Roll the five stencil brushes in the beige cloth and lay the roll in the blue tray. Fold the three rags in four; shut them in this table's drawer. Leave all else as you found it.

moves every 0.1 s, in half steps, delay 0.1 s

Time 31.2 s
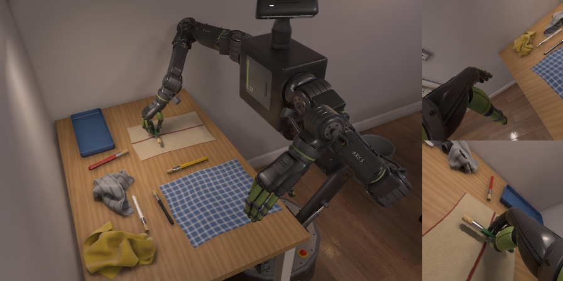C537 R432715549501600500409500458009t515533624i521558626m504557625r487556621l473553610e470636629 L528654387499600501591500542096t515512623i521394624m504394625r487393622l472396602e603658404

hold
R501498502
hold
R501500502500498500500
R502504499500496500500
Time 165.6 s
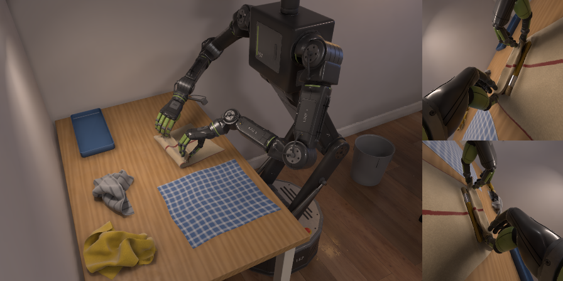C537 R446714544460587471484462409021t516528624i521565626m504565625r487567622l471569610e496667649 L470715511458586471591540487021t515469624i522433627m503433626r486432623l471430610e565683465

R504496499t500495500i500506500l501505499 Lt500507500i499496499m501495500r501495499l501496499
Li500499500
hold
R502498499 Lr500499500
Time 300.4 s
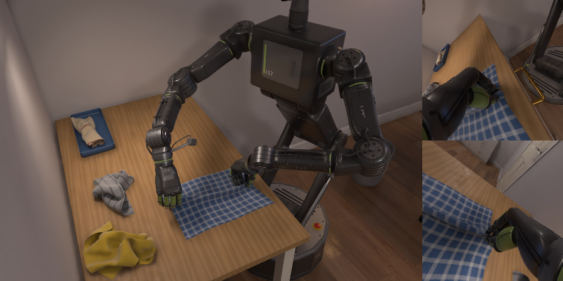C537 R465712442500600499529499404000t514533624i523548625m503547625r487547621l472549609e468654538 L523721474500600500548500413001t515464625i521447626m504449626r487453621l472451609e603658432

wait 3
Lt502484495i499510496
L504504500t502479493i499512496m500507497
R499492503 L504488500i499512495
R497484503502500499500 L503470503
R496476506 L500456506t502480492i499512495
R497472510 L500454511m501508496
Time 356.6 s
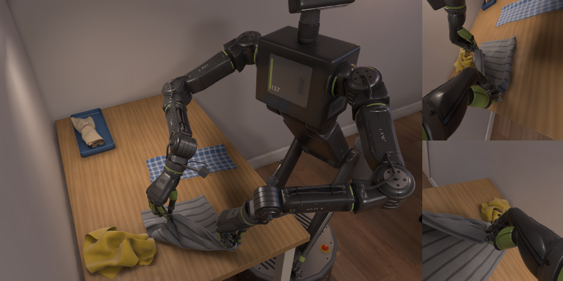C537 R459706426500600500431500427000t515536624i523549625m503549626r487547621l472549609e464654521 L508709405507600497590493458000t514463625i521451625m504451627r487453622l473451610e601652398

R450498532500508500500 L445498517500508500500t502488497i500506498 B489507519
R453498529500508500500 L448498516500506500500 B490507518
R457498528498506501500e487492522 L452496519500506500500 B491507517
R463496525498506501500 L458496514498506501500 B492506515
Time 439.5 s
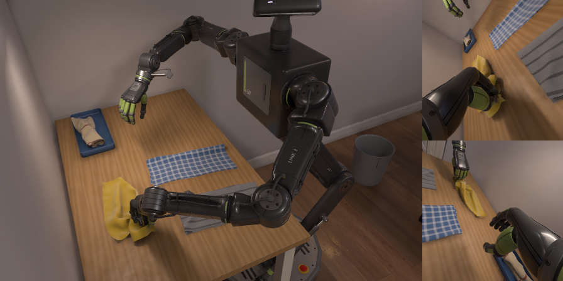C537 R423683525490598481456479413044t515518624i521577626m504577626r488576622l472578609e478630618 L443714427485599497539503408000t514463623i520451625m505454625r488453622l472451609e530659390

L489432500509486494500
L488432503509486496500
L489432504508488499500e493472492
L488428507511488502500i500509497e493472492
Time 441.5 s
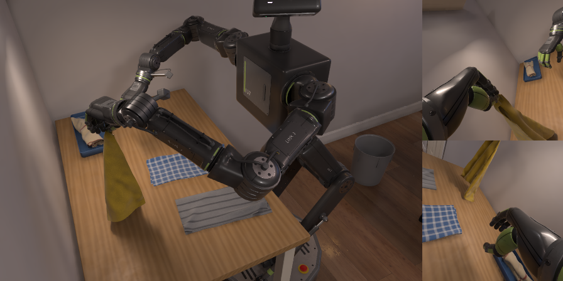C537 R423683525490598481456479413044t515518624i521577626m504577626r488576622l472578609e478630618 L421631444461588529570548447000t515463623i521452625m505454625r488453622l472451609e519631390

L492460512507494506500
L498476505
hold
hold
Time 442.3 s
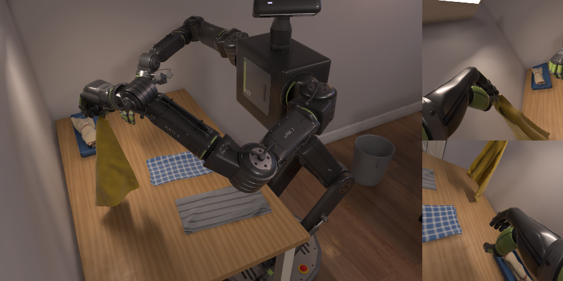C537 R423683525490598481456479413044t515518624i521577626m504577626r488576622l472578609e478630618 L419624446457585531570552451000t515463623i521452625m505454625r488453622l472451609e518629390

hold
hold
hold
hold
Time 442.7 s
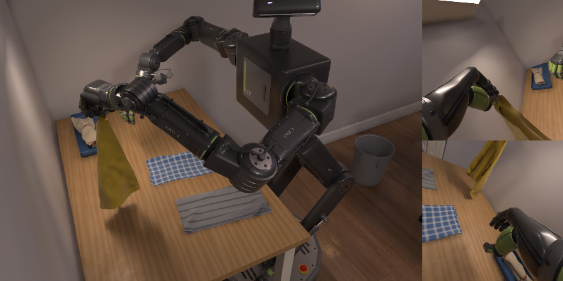C537 R423683525490598481456479413044t515518624i521577626m504577626r488576622l472578609e478630618 L419624446457585531570552451000t515463623i521452625m505454625r488453622l472451609e518629390

hold
hold
hold
hold
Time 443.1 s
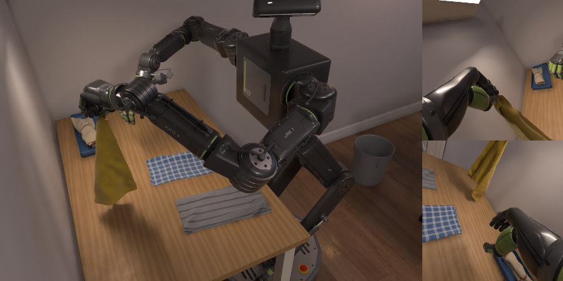C537 R423683525490598481456479413044t515518624i521577626m504577626r488576622l472578609e478630618 L419624446457585531570552451000t515463623i521452625m505454625r488453622l472451609e518629390

hold
hold
hold
hold
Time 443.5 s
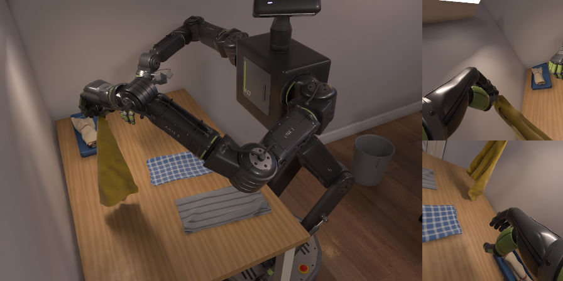C537 R423683525490598481456479413044t515518624i521577626m504577626r488576622l472578609e478630618 L419624446457585531570552451000t515463623i521452625m505454625r488453622l472451609e518629390

hold
hold
hold
hold
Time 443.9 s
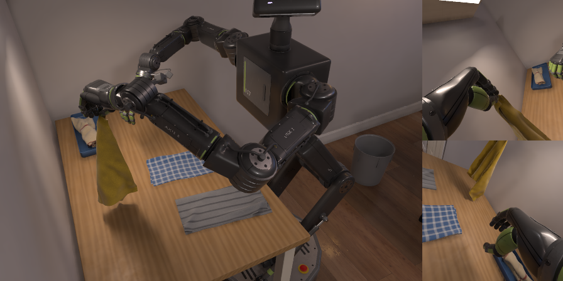C537 R423683525490598481456479413044t515518624i521577626m504577626r488576622l472578609e478630618 L419624446457585531570552451000t515463623i521452625m505454625r488453622l472451609e518629390

hold
hold
hold
hold
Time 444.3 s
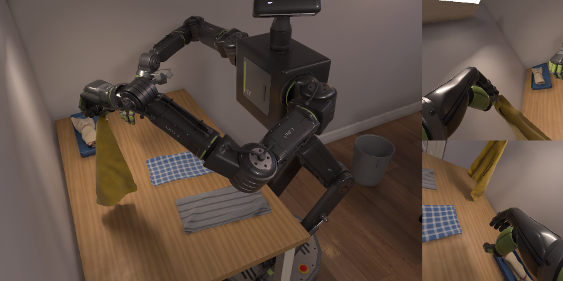C537 R423683525490598481456479413044t515518624i521577626m504577626r488576622l472578609e478630618 L419624446457585531570552451000t515463623i521452625m505454625r488453622l472451609e518629390

hold
hold
hold
hold
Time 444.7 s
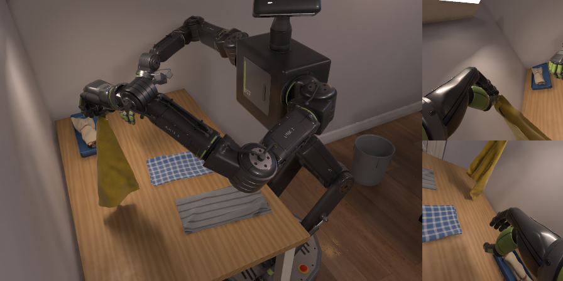C537 R423683525490598481456479413044t515518624i521577626m504577626r488576622l472578609e478630618 L419624446457585531570552451000t515463623i521452625m505454625r488453622l472451609e518629390

hold
hold
hold
hold
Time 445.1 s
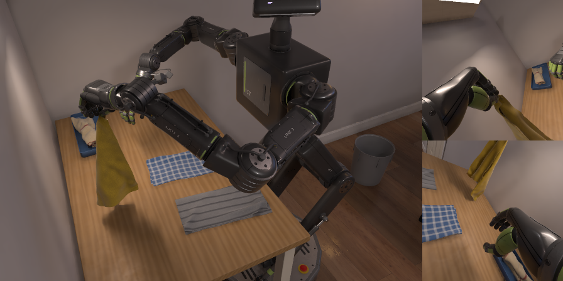C537 R423683525490598481456479413044t515518624i521577626m504577626r488576622l472578609e478630618 L419624446457585531570552451000t515463623i521452625m505454625r488453622l472451609e518629390

hold
hold
hold
hold
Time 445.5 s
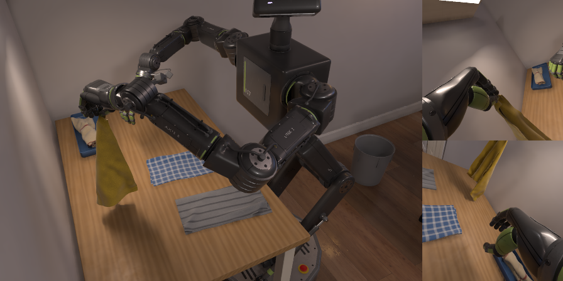C537 R423683525490598481456479413044t515518624i521577626m504577626r488576622l472578609e478630618 L419624446457585531570552451000t515463623i521452625m505454625r488453622l472451609e518629390

hold
hold
hold
hold
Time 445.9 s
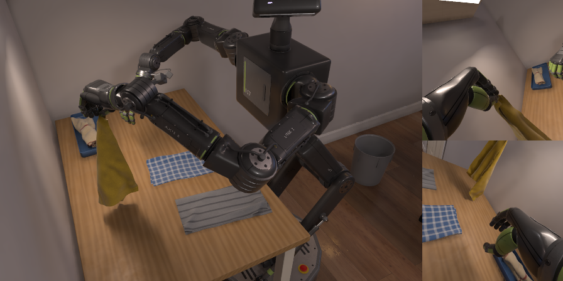C537 R423683525490598481456479413044t515518624i521577626m504577626r488576622l472578609e478630618 L419624446457585531570552451000t515463623i521452625m505454625r488453622l472451609e518629390

hold
hold
hold
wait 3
R512494480504498505500t500502500i500499500m500499500r500496499l500496500
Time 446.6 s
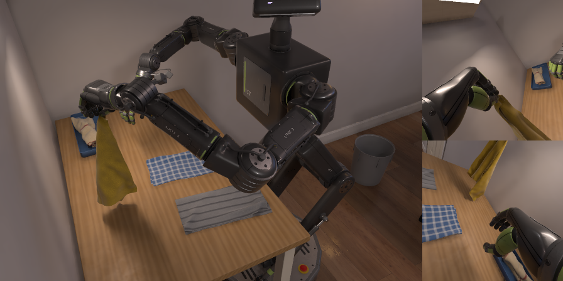C537 R423683525490598481456479413044t515518624i521577626m504577626r488576622l472578609e478630618 L419624446457585531570552451000t515463623i521452625m505454625r488453622l472451609e518629390

R521490462508494510500t501507499i500496499m500498499
R526486445512490515500t500504500i500496500m500496500e465506475
R529486437515488518500t500506499m500498499e455504466
R534486429517484521500t500499500m500497500e449514458
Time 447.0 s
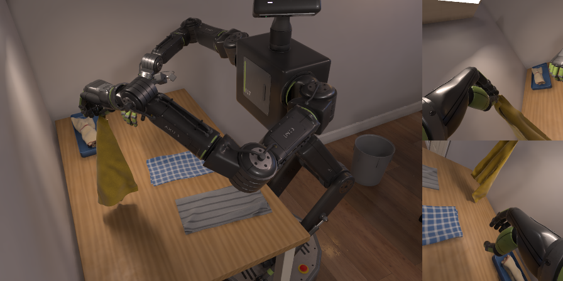C537 R426681517484598487462482409036t515522624i521573625m504574625r488573621l472575609e472631613 L419624446457585531570552451000t515463623i521452625m505454625r488453622l472451609e518629390

R539488425516482524500t500505500i500497500e445520448
R539486423514482525500t500498501i500499500e443516441
R538486421515482526500
R539488423514482529500i500501500
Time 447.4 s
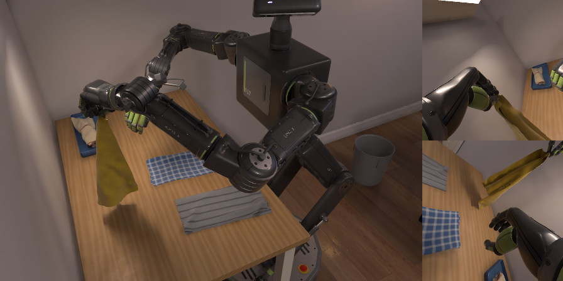C537 R432679503470595495475487404032t515525624i521571625m504572625r488573621l472575609e463634605 L419624446457585531570552451000t515463623i521452625m505454625r488453622l472451609e518629390

R537490425512482530500t500498500
R537494430509482529500
R533496436508482527500
R529500443508482525500
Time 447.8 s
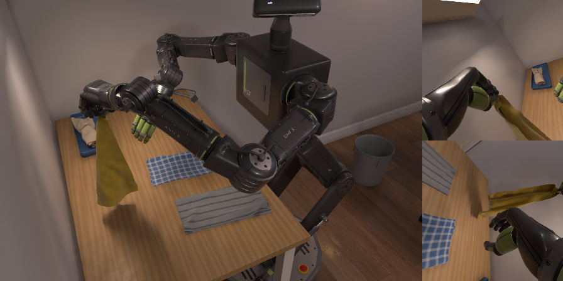C537 R440677486449586497492492401035t515521625i521572626m504572625r488573621l472575609e450639584 L419624446457585531570552451000t515463623i521452625m505454625r488453622l472451609e518629390

R526500447506482526500
R523502450503482525500
R522504453503482525500
R520504453501482525500
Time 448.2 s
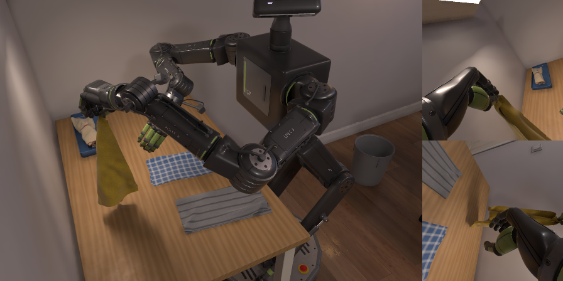C537 R444677475436577494505495400036t515521625i521572626m504572625r488573621l472575609e447642574 L419624446457585531570552451000t515463623i521452625m505454625r488453622l472451609e518629390

R520506453501482525500e492508452
R519506456499482526500e495510459
R515506456497482525500
R513508456497482525500
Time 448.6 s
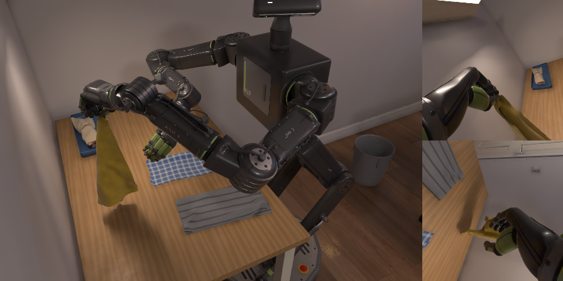C537 R447678465424563485518499402036t515521625i521572626m504572625r488573621l472575609e445645564 L419624446457585531570552451000t515463623i521452625m505454625r488453622l472451609e518629390

R512508454497482525500
R508512450494482524500
R502516444492480524500
R490522442492480523500
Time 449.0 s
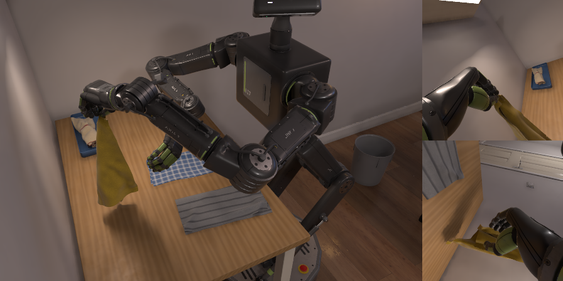C537 R449681452416546471533500406036t515521625i521572626m504572625r488573621l472575609e446651555 L419624446457585531570552451000t515463623i521452625m505454625r488453622l472451609e518629390

R483522446491484521500
R488516468494490513500
hold
hold
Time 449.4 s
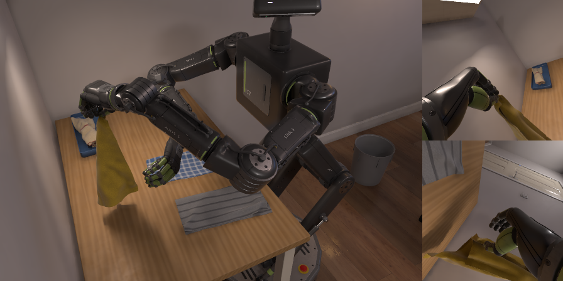C537 R446684443415534461542501409036t515521625i521572626m504572625r488573621l472575609e447655552 L419624446457585531570552451000t515463623i521452625m505454625r488453622l472451609e518629390

hold
hold
hold
hold
hold
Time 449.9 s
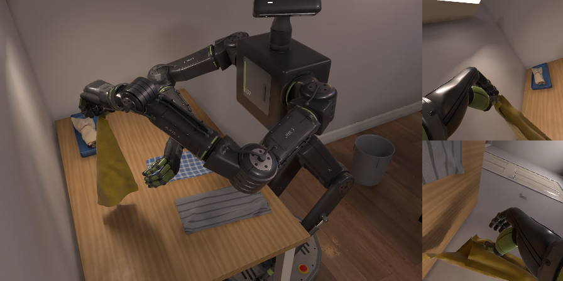C537 R446684443415534461542500409036t515521625i521572626m504572625r488573621l472575609e447654552 L419624446457585531570552451000t515463623i521452625m505454625r488453622l472451609e518629390

R501496502
R499496503
hold
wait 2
R497500499e499494496
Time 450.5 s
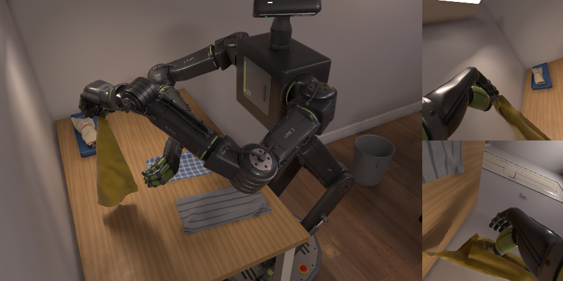C537 R446684443415534461542500409036t515521625i521572626m504572625r488573621l472575609e447654553 L419624446457585531570552451000t515463623i521452625m505454625r488453622l472451609e518629390

R492502495e498494494
R488504492e499498496
R486506492e500502496
R486506491e500502496
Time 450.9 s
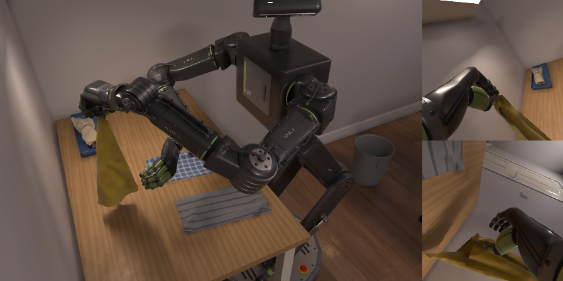C537 R444685441415534461542500409036t515521625i521572626m504572625r488573621l472575609e446654552 L419624446457585531570552451000t515463623i521452625m505454625r488453622l472451609e518629390

R485506489e500502494
R484506487e501502491
R484506487e501502491
R486506486e501502491
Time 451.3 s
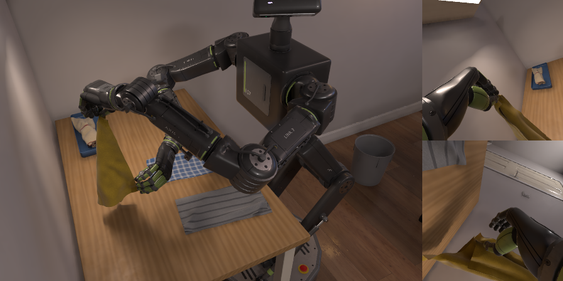C537 R439687438415534461542500409036t515521625i521572626m504572625r488573621l472575609e447654550 L419624446457585531570552451000t515463623i521452625m505454625r488453622l472451609e518629390

R486506486e500502489
R486504486e501502487
R490504485e501502487
R492504486e501502487
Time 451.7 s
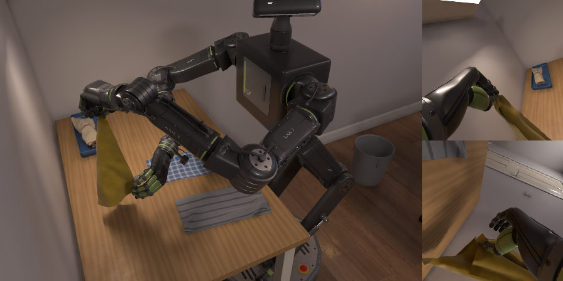C537 R436688435415534461542500409036t515521625i521572626m504572625r488573621l472575609e447655547 L419624446457585531570552451000t515463623i521452625m505454625r488453622l472451609e518629390

R494504490e502502489
R496500495e500500496
Re500500500
hold
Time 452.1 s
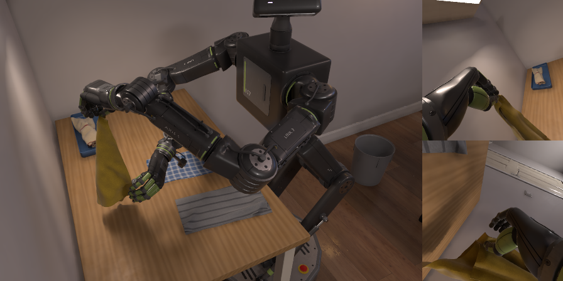C537 R435689433415534461542500409036t515521625i521572626m504572625r488573621l472575609e447655546 L419624446457585531570553451000t515463623i521452625m505454625r488453622l472451609e518629390

hold
R503498501
hold
hold
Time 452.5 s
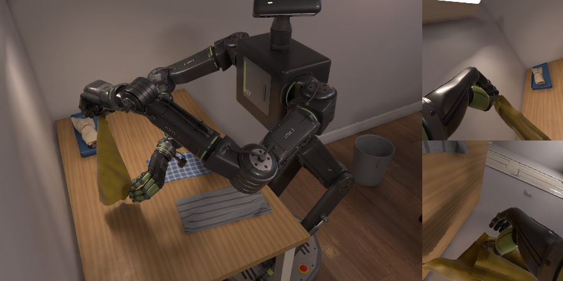C537 R435689433415534461542500409036t515521625i521572626m504572625r488573621l472575609e447655546 L419624446457585531570552451000t515463623i521452625m505454625r488453622l472451609e518629390

R503498501
hold
hold
hold
hold
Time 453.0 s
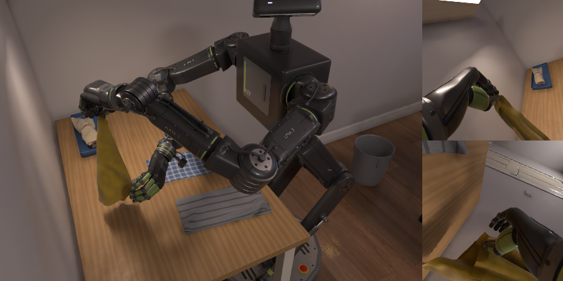C537 R435689433415534461542500409036t515521625i521572626m504572625r488573621l472575609e447655546 L419624446457585531570552451000t515463623i521452625m505454625r488453622l472451609e518629390

hold
Rt500506500i500495500m500495500r500496500l500496500
hold
R501498504i500494500m500495500r500496500l500495500
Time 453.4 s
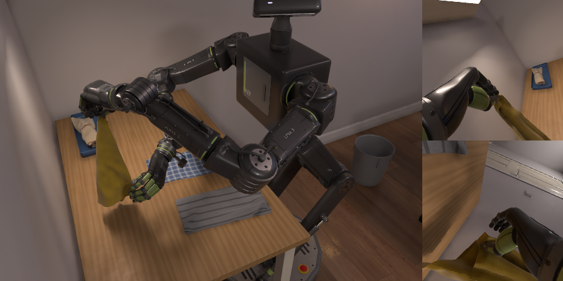C537 R435689433415534461542500409031t515524625i521570626m504570625r488571621l472573609e447655546 L419624446457585531570552451000t515463623i521452625m505454625r488453622l472451609e518629390

Rt500505500i500494500m500495500r500496500l500495500
Rt500505500i500494500m500495500r500496500l500495500
Ri500494500m500495500r499496500l500494500
Rt500504500i500494500m500495500r499496500l500494500
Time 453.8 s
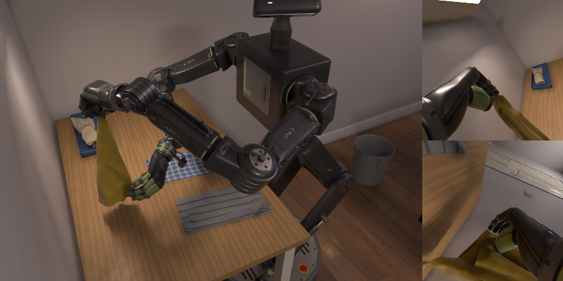C537 R435689433415534461542500409020t515529625i521563626m504564625r488566621l472567609e447655546 L419624446457585531570552451000t515463623i521452625m505454625r488453622l472451609e518629390

Rt500505500i500494500m500495500r500496500l501494500
Ri500494500m500495500r500496500l501494500
Rt500505500i500494500m500495500r500496500l500494500
Rt500505500i500494500m500495500r500496500l500494500
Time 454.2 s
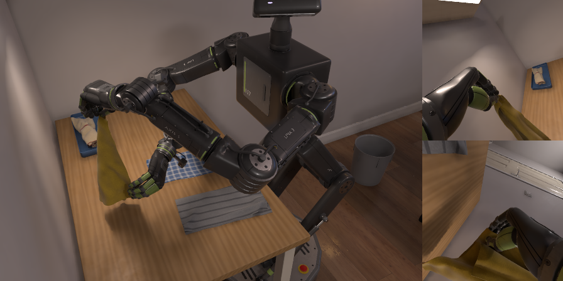C537 R435689433415534461542500409007t515535625i521556626m504558625r487561621l473559610e447655546 L419624446457585531570552451000t515463623i521452625m505454625r488453622l472451609e518629390

R501498502t500505500i500493499m500495500r500496500l500494500
Rt500505500i500493498m500495500r500496500l500494500
R499498503t500507500m500495500r500496500l500494500
R500498504t500504499m500493499r500496500
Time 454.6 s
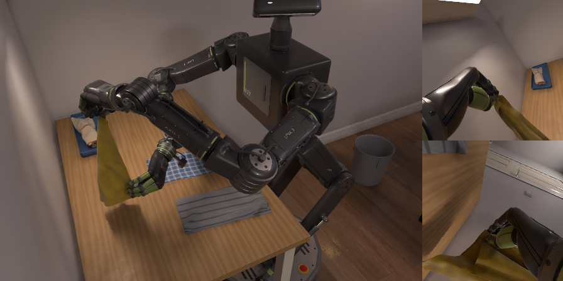C537 R435689433415534461542500409001t515537626i522551626m504553626r487556621l472552610e447655546 L419624446457585531570552451000t515463623i521452625m505454625r488453622l472451609e518629390

Rt500508498i499496499m500497499r500491500
R501498504t501516495i499492497m501495497
Rt502523492i498489496m501495497
Rt502524491i498488495m501494496
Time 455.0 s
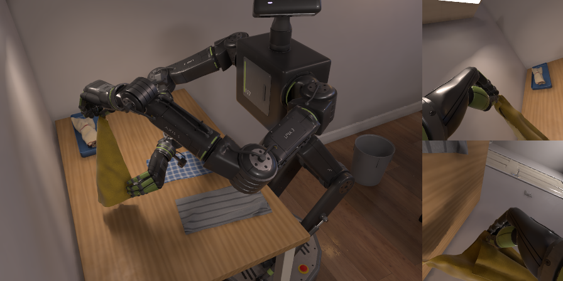C537 R435689434415534461542500409000t515536626i521550626m504551626r487549622l472549610e447655547 L419624446457585531570552451000t515463623i521452625m505454625r488453622l472451609e518629390

R501498502t502524491
R500498504
Rm500494497
hold
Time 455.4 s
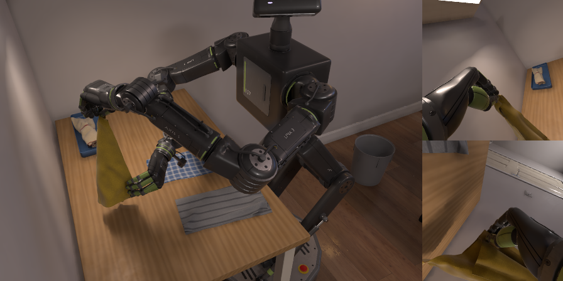C537 R435690434415534461542500409000t515538625i519552626m504551626r487547621l472549610e447655547 L419624446457585531570552451000t515463623i521452625m505454625r488453622l472451609e518629390

R501498502
hold
hold
hold
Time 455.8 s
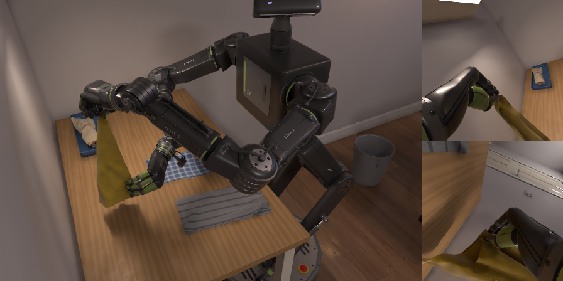C537 R435690434415534461542500409000t515538625i519552626m504551626r487547621l472549610e447655547 L419624446457585531570552451000t515463623i521452625m505454625r488453622l472451609e518629390

hold
hold
R501498502
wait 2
R503498503499500498500
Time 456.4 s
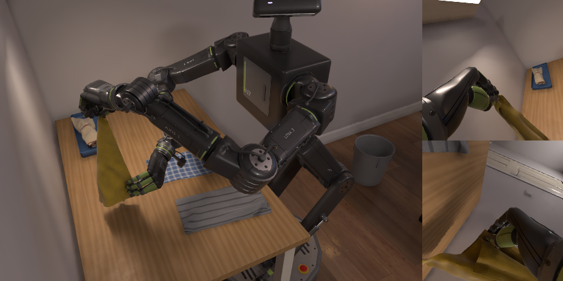C537 R435690434415534461542500409000t515538625i519552626m504551626r487547621l472549610e447655547 L419624446457585531570552451000t515463623i521452625m505454625r488453622l472451609e518629390

R512494508500500496500 L504496500498496501500
R521486515501502491500 L507494497498492501500
R528480523501502487500 L510490492500490500500
R534478526500502485500 L511490489500490500500
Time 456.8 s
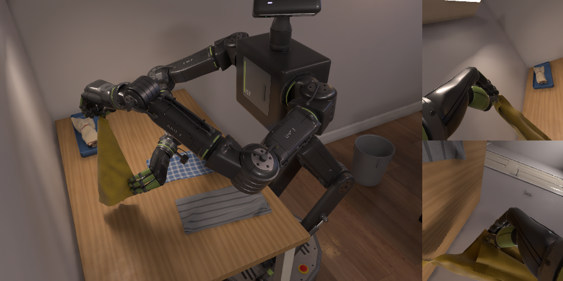C537 R438688437417540461541498409000t515538625i519552626m504551626r487547621l472549610e446653549 L420623445456585528572552454000t515463623i521452625m505454625r488453622l472451609e519628389

R539474528502504482500e492476512 L511490489498488501500
R541472529503504480500 L512492487498486501500
R543470528503504480500 L513490484500486500500
R542470526503504480500 L515492483499486498500
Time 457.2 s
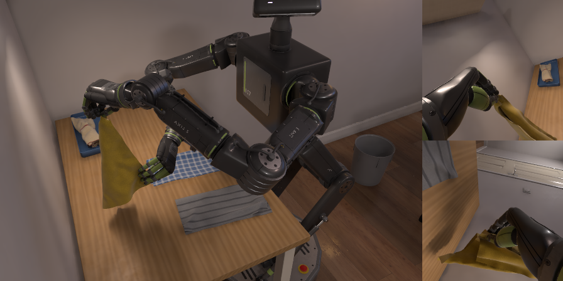C537 R446684442422550464539494408000t515538625i519552626m504551626r487547621l472549610e445650551 L422622442454585524575552460000t515463623i521452625m505454625r488453622l472451609e522627387

R540468525503504480500 L515492483499486498500
R538468521501502480500 L513492484500486500500
R537468518501502480500 L513492484498488501500
R534468517502502482500 L515494483497488499500
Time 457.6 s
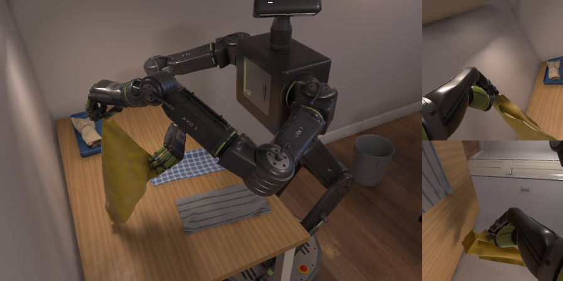C537 R454678447429562466536490407000t515539625i519552626m504551626r487547621l472549610e444646553 L425621438452585520579552468000t515463623i521452625m505454625r488453622l472451609e525625385

R534464515502502482500e495474498 L517494483499488498500
R534464515502502482500e496474495 L518494480499488498500
R533462513502504482500e494474496 L517496478499488498500
R533462513501502480500e495472498 L517496478500488500500
